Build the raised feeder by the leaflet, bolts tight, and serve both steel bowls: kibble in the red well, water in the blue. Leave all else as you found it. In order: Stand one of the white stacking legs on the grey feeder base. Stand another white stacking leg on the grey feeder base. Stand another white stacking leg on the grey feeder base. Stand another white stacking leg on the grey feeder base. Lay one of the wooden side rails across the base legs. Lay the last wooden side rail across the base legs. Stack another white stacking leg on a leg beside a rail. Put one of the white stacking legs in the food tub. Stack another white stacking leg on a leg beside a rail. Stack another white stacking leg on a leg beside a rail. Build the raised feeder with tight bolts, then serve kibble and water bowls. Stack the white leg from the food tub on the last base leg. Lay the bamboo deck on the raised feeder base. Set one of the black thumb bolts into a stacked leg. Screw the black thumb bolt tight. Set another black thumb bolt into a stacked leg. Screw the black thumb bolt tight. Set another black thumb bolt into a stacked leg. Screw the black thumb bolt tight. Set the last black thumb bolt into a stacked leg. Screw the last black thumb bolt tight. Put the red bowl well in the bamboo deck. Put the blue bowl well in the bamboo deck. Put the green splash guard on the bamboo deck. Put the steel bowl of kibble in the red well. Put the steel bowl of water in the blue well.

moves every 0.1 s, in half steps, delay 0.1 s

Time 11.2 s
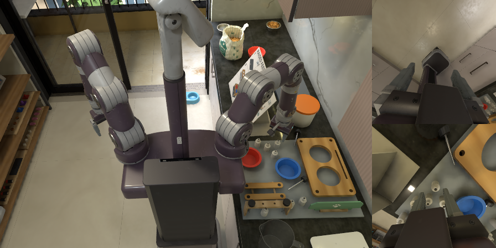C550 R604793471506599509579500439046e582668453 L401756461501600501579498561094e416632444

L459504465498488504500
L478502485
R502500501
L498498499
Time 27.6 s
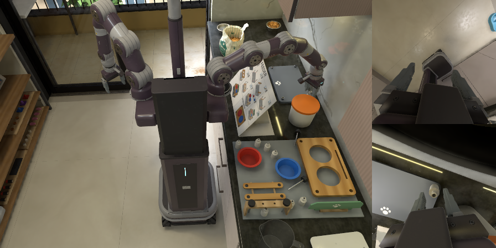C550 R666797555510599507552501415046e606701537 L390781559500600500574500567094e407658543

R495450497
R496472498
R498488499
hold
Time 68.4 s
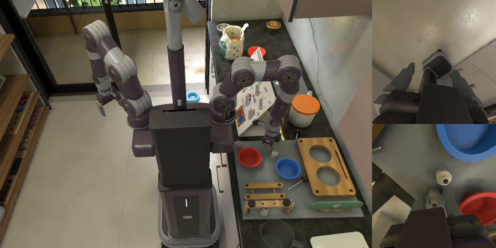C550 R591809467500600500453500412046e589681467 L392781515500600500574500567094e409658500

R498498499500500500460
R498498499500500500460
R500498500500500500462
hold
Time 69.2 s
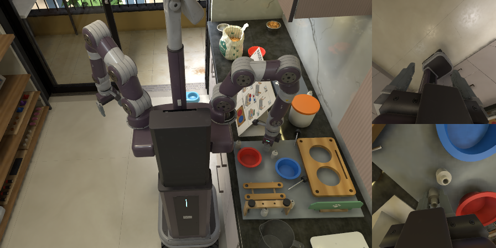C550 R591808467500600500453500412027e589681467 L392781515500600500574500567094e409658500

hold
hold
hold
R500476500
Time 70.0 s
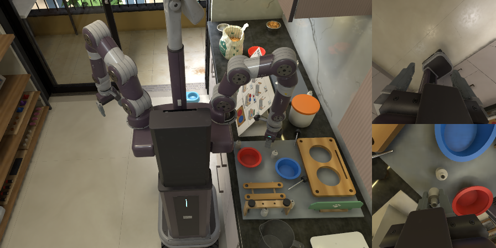C550 R592797467500600500454500411027e583673468 L392781515500600500574500567094e409658500

R559410479501486503500
R568412477499484502500
R570412483497482501500
R568416506
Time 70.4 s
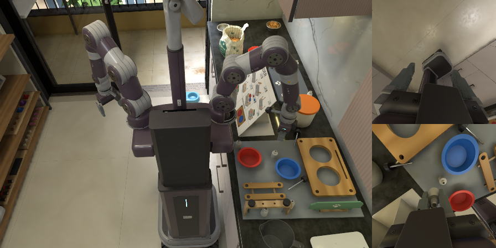C550 R604779463500600500463500407027e573660468 L392781515500600500575500567094e409658500

R566420534500498500500
R556432564503510499500
R545444586503518499500
R536466601503522499500
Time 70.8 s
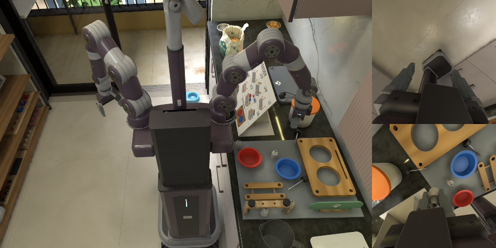C550 R616763472500600500461500408027e569655473 L392781515500600500575500567094e409658500

R528486609503524499500
R514516606503526499500
R504540604503528499500
R496558600503528499500
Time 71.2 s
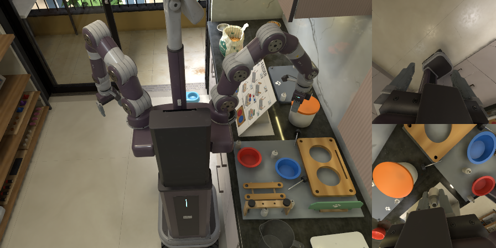C550 R621763494500600500445500416027e571656482 L392781515500600500575500567094e409658500

R494562597503526499500
R492564596504526500500
R494560597504526500500
R501552600503516499500
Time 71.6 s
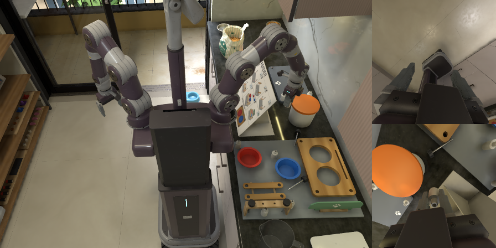C550 R619776514499600500430500428027e578664494 L392781515500600500575500567094e409658500

R510542604503502499500
R522530608503484499500
R531520608503470499500
R538510607504464497500
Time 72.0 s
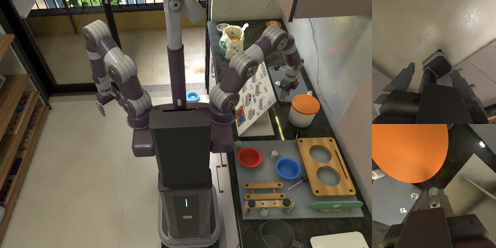C550 R622785536499600500433499426027e583674507 L392781515500600500575500567094e409658500

R538508602503464499500
R530504581503472499500
R520502556503482499500
R509500527501490498500
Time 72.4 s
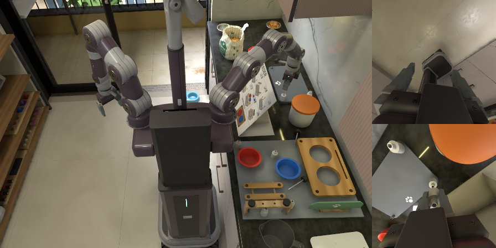C550 R629786555499600500451500413027e586686518 L392781516500600500575500567094e409658500

R501500507501496498500
hold
hold
hold
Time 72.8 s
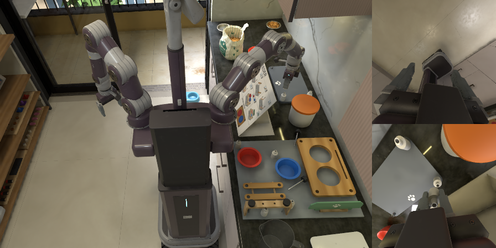C550 R630787557500600501453501412027e587688520 L392781515500600500574500567094e409657500

hold
hold
R500496496
hold
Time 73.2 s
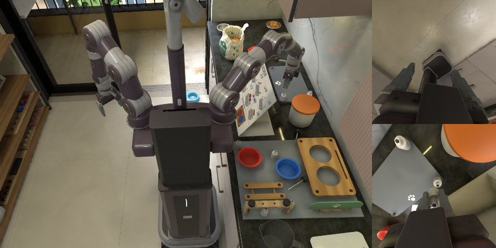C550 R630787557500600501453501412027e587688520 L392781516500600500574500567094e409658500

hold
hold
B501500500
B506500500
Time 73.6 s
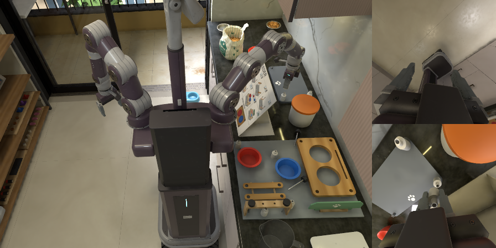C550 R630787557500600501453501412027e587688520 L392781515500600500574500567094e409658500

B517500500
B530500500
R498502508 B541500500
B550500500
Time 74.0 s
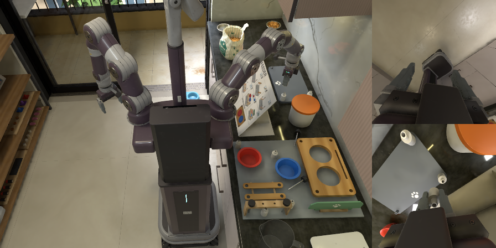C550 R629786564500600502453501412027e587688526 L391781523500600501574500567094e408658507

B557500500
B562500500
B564500500
B563500500
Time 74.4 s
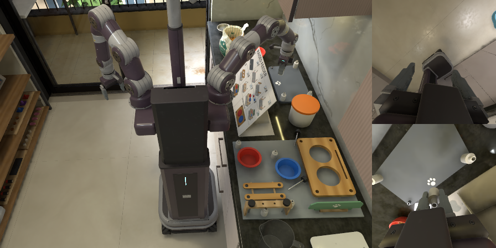C550 R629787590500600501453501412027e586688550 L391781549500600500574500567094e408658530

B559500500
B553500500
B545500500
B534500500
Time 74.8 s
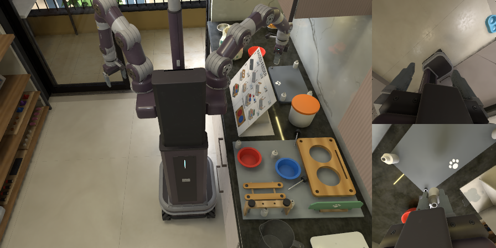C550 R628787615500600501453500412027e585688575 L390781573500600500575500567094e407657555

B522500500
B510500500
hold
hold
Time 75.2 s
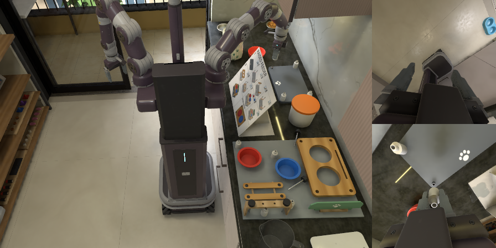C550 R628787622500600501453501412027e585688585 L390781581500600500574500567094e407657565

hold
hold
hold
hold
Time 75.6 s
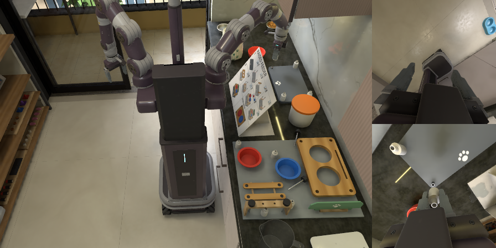C550 R628787622500600501453501412027e585688585 L390781581500600500574500567094e406658565

hold
hold
R499508497
R498520499
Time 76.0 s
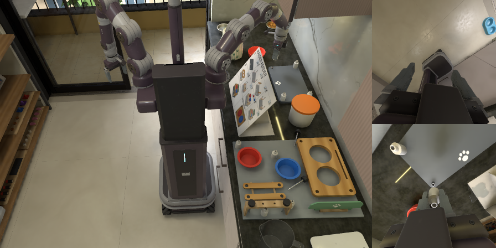C550 R628787622500600501453501412027e585688585 L390781581500600500574500567094e406657565

R497524501
R498518499
R498508499
hold
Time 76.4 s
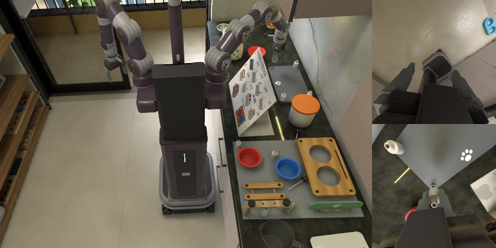C550 R627792622500600501453500412027e586691586 L390781581500600500575500567094e406658565

hold
hold
R499498497
R499500497
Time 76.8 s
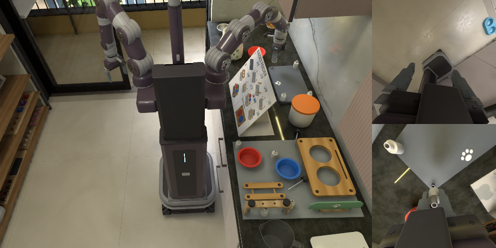C550 R627792622500600501453501412027e586691586 L390781581500600500575500567094e406658565

R497514501
R495530506498500499500
R495540506
R496540505
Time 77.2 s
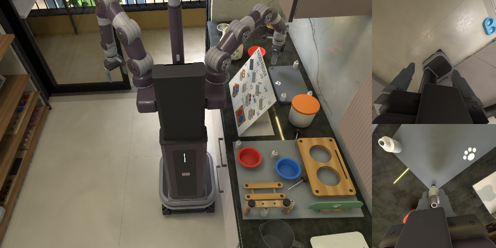C550 R627796623500600500453500412027e586694587 L390781581500600500575500567094e406658565

R497532501500500500500
R498522499
R499516497
R499518497
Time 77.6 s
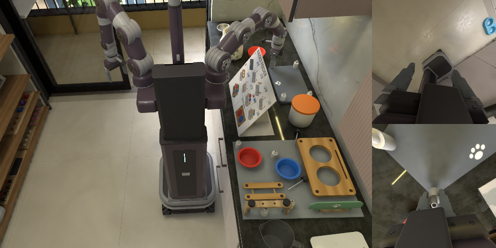C550 R627803624500600499453499412027e587699589 L390781581500600500575500567094e406658565

R499518497
R499516497
R499510497
hold
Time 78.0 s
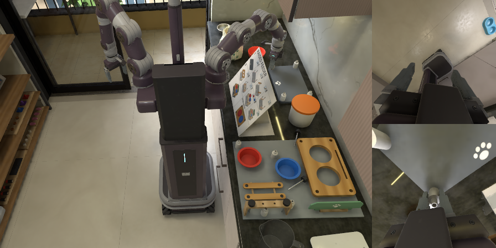C550 R627807624500600500453499412027e588702589 L390781581500600500574500567094e406658565

hold
R499498497500500500519
R499494497
R499472497
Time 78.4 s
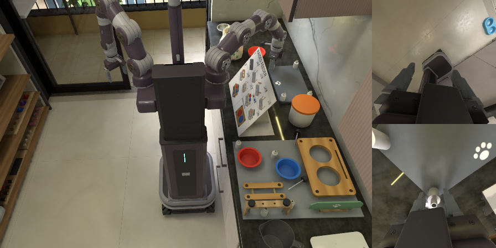C550 R627807624500600500453499412046e588703589 L390781581500600500575500567094e406658565

R497448496
R493426497
R484416497500498500500
R466422493500486500500
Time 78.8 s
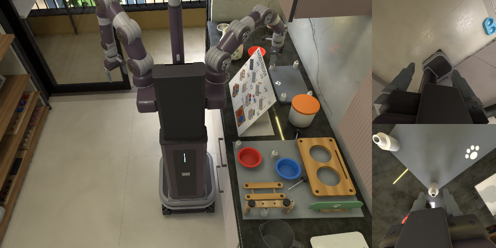C550 R626796623500600500453500412046e586695588 L390781581500600500574500567094e406658565

R447434490499474502500
R431438487499466502500
R420436486499464502500
R415434484497462501500
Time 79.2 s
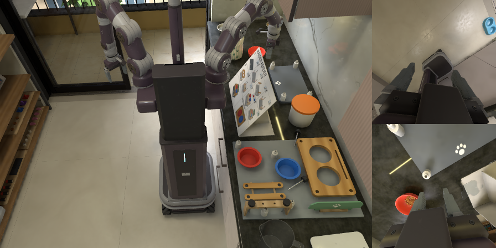C550 R615782621500600500471500404046e578680585 L390781581499600500574500567094e406658565

R415434484497460501500
R415434484499460502500
R417434485499460502500
R421440480499460502500
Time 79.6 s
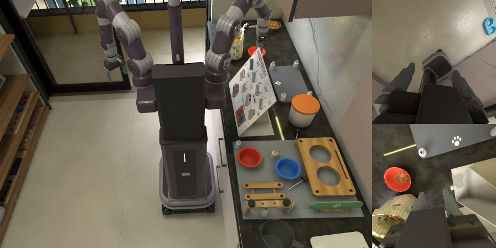C550 R597768618501600500499500400046e565666579 L389781581500600500574500567094e406658565

R424446473499460502500
R429458457498462504500
R436474439496464503500
R447494417497468501500
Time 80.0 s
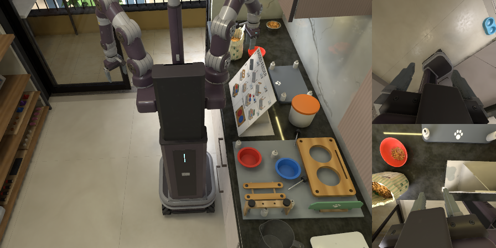C550 R582758611501600500527500404046e553655570 L389781581500600500574500567094e407658565

R457510400499474502500
R466522391499482502500
R469526388499486502500
R471526389497492501500e481486456
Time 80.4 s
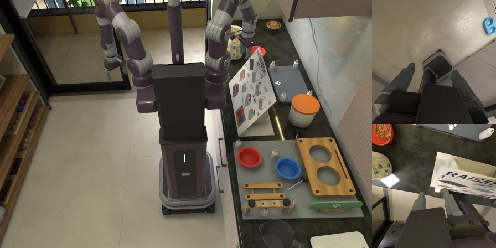C550 R574760591501600501543501410046e545650557 L389781581500600500575500567094e406658565

R472524396497496501500e484486464 Le496498503
R477520418
R484514441
R493506468
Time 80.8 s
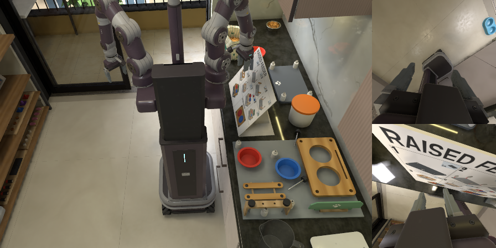C550 R569765572500600501545501411046e541648549 L389781580500600500575500567094e406657566

R499502488
hold
hold
hold
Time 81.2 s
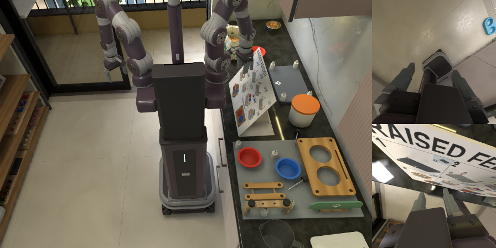C550 R568766569500600500545500411046e540648547 L389781581500600500575500567094e406657566

hold
hold
R503500499
hold
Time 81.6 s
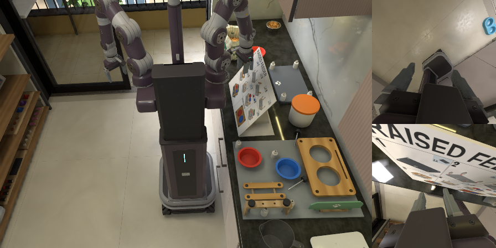C550 R568766569500600500545500411046e540648548 L389781580500600500575500567094e406657566

hold
R500500500
hold
B498500500
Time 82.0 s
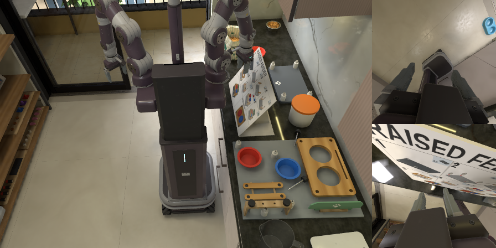C550 R568766569500600500545500411046e541648548 L389781581500600500575500567094e406657566

B491500500
B481500500
B471500500
B461500500
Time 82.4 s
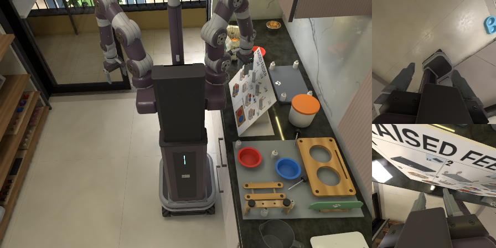C550 R569766565500600500545500411046e541648544 L389781576500600500575501567094e406657562

B453500500
B445500500
B440500500
B435500500
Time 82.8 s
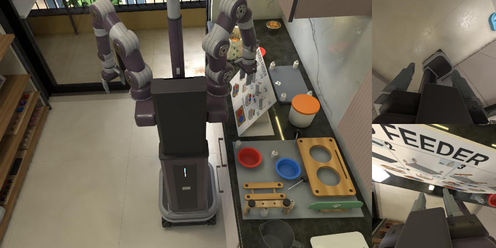C550 R569766543500600500545500411046e541648525 L390781554500600500574500567094e407657542

B432500500
B429500500
B429500500
B431500500
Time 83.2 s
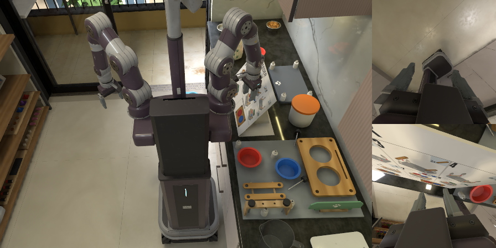C550 R570766514500600500545500411046e542648496 L391781525500600500574500567094e408657514

B434500500
B438500500
B444499500
B452499500
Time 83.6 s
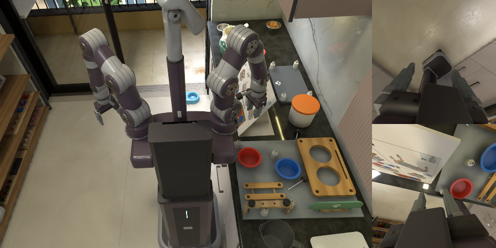C550 R571766486500600500545500411046e543648468 L392781498500600500575500567094e409657486

B460500500
B469500500
B478500500
B489500500
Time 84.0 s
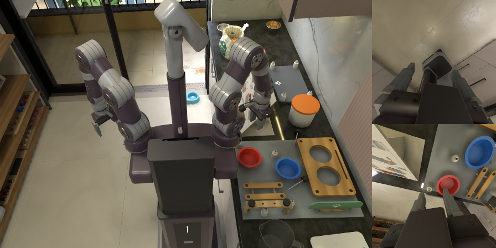C550 R572766470500600500545500411046e544648451 L393781482500600500574500567094e409657469

hold
hold
hold
hold
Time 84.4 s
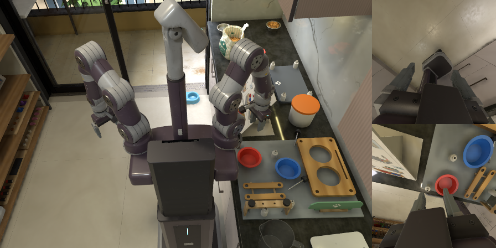C550 R572766470500600500545500411046e544648448 L393781481500600500575500567094e409657466

hold
R509508480500504500500
R518520462500510500500
R529532443500516500500
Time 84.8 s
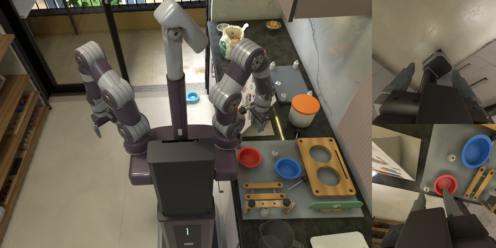C550 R573767467500600500544500410046e545648448 L393781481500600500575500567094e409657466

R538540425500520500500
R539546414498522499500
R536548411498522499500
R524548407496522498500
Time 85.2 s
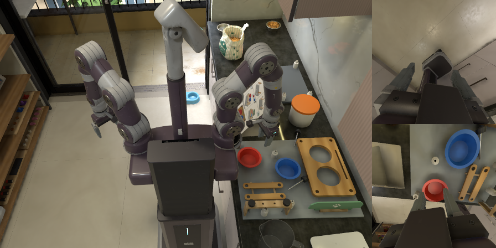C550 R580776452499600501530501405046e556652446 L393781481500600500575500567094e409657466

R511548403496520498500
R495548404496520498500
R486548405496520498500e519542432 Le499500502
R479546406498522499500e511542426
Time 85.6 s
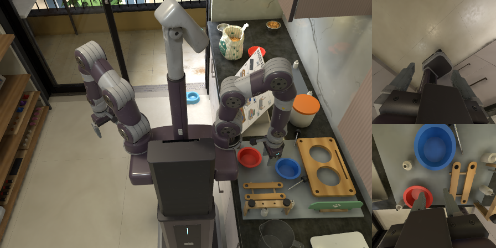C550 R582787433499600501515501401046e569659436 L393781481500600500574500567094e409657466

R475542413498520499500e507538421
R480530431499516497500e489530439 Le499500502
R487518452499510497500e471520468 Le498500504
R497504474498506499500e475508492
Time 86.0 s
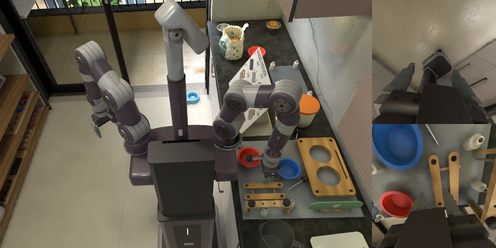C550 R577796417500600501502501400046e574668419 L393781480500600500574500567094e409657466

hold
R504496497
hold
R503500499
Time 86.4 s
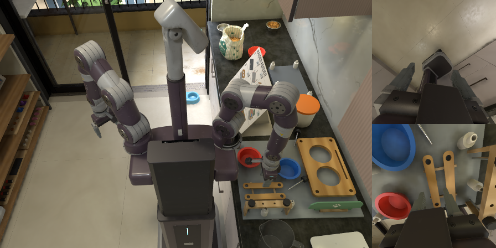C550 R577796415500600501501501400046e571669418 L393781481500600500575500567094e409657466

R502516501
R504536502
R504548502e494550508 Le499500502
R501550503e488552512 Le498500504
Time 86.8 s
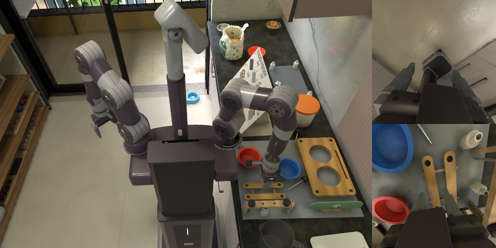C550 R577801415500600501501501400046e571673418 L393781481500600500575500567094e409657466

R501544503
R499534502500500500500
R500520500
hold
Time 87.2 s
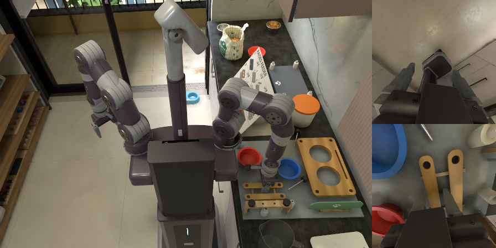C550 R578810415499600500501500400046e571683419 L393781481500600500575500567094e409657466

hold
R499498502500502500460
R499498502500502500460
R500500500500500500472
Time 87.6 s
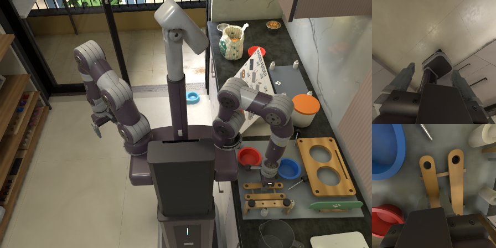C550 R577810415500600500500500400027e571684419 L393781481500600500575500567094e409657466

hold
hold
hold
R500474500
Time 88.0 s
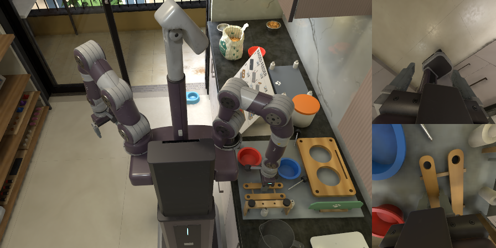C550 R578811415499600500500500400027e571684419 L393781481500600500575500567094e409657466

R503450499
R518432495500502500500
R538428489499504502500e511436505 Le501500498
R567440481499510502500
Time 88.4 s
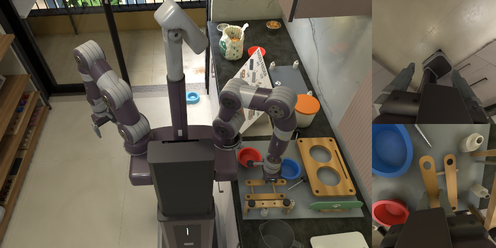C550 R580799414500600500499500400027e571675419 L393781481500600500575500567094e409657466

R585458476500514500500
R577472479500512500500
R556480485501508498500
R528488491501504498500
